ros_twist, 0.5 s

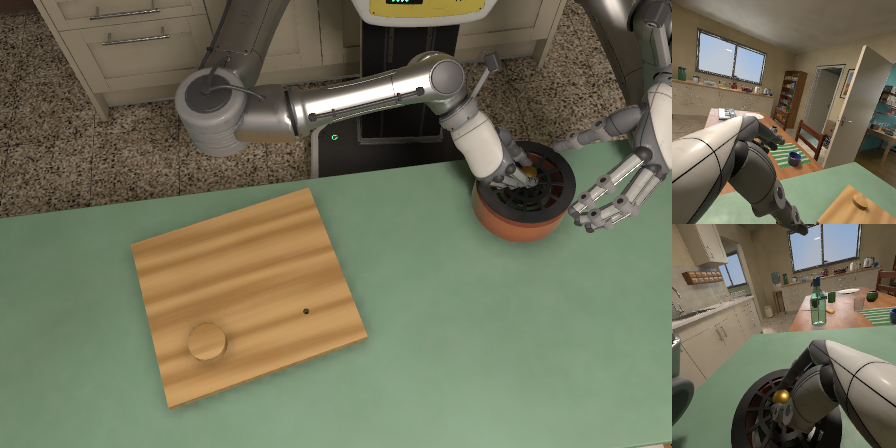R 481 139 106, -5 71 -70, 100 7 0, 9, tips 16 33 134, 18 67 136, 7 49 68, -11 47 60. L 636 113 344, 12 -78 -61, -97 2 -23, 104, tips 9 10 133, 25 -112 135, 6 -113 135, -11 -113 131. Camera 1055 -160 1025, -47 -2 -88, 2 100 -3

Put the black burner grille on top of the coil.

right_twist: {linear: {x: 0.001, y: -0.001, z: -0.025}, angular: {x: 0.00, y: 0.00, z: 0.00}}
right_gripper: {position: 0.000}
right_thumb: {thumb_x: 0.002, thumb_y: 0.000, thumb_z: 0.000}
right_index: {index_x: 0.000, index_y: 0.000, index_z: 0.000}
right_middle: {middle_x: 0.000, middle_y: 0.000, middle_z: 0.000}
right_ring: {ring_x: 0.000, ring_y: 0.000, ring_z: 0.000}
left_twist: {linear: {x: 0.000, y: 0.000, z: 0.000}, angular: {x: 0.00, y: 0.00, z: 0.00}}
left_gripper: {position: 0.104}
left_thumb: {thumb_x: 0.000, thumb_y: 0.000, thumb_z: 0.000}
left_index: {index_x: 0.000, index_y: 0.000, index_z: 0.000}
left_middle: {middle_x: 0.000, middle_y: 0.000, middle_z: 0.000}
left_ring: {ring_x: 0.000, ring_y: 0.000, ring_z: 0.000}
